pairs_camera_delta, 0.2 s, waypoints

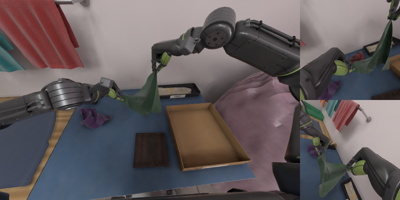R 21 -124 405, -27 52 81, -74 -65 18, 0, tips 12 41 125, 17 50 125, 6 45 63, -10 43 56, -22 42 51. L -133 -13 466, 40 46 79, 11 83 -54, 0, tips 17 -39 125, 17 -51 126, 6 -45 63, -10 -43 56, -22 -42 51. Base. Head -3 46. Camera 1344, 0 -69 -72

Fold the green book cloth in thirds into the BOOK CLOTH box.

R: position x=+13 y=+4 z=+7 rotation rx=+0.0 ry=+5.7 rz=+4.5 thumb thumb_x=+5 thumb_y=+23 thumb_z=-9 index index_x=+4 index_y=-20 index_z=-9 middle middle_x=+0 middle_y=+0 middle_z=+0 ring ring_x=+0 ring_y=+0 ring_z=+0 little little_x=+0 little_y=+0 little_z=+0 | L: position x=-1 y=-11 z=-4 rotation rx=+0.7 ry=-2.9 rz=+4.2 thumb thumb_x=+0 thumb_y=-24 thumb_z=-10 index index_x=+4 index_y=+22 index_z=-10 middle middle_x=+0 middle_y=+0 middle_z=+0 ring ring_x=+0 ring_y=+0 ring_z=+0 little little_x=+0 little_y=+0 little_z=+0 | base forward=+0 left=+0 turn_left=+0.0
